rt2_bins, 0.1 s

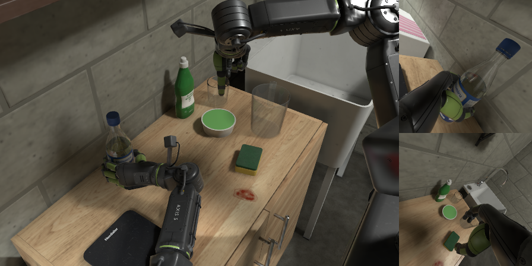R 492 -244 1121, 1 0 -100, 45 -89 0, 60, tips 15 9 124, 24 84 126, 6 84 126, -10 40 66, -22 39 59. L 688 -54 910, 88 -40 -26, -42 -91 -2, 49, tips 15 -18 124, 20 -81 125, 4 -83 125, -13 -85 121, -28 -85 109. Camera 126 379 1598, 43 -61 -67, -82 -57 0

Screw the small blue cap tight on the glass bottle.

0 128 128 128 128 128 128 96 128 128 128 128 128 128 128 128 128 128 128 128 128 128 128 143 135 128 127 129 135 164 128 128 128 128 128 128 128 128 128 128 128 128 128 128 128
